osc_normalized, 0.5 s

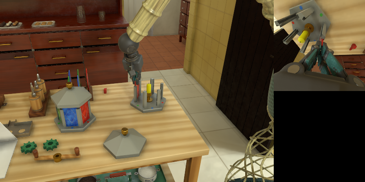R 716 -256 131, -13 -40 -91, 96 -28 -1, 3. Camera 682 757 641, 3 -87 -50, -100 -3 0

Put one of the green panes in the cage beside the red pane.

[-0.001, -0.001, -0.005, -0.011, 0.004, -0.002, 0.58]
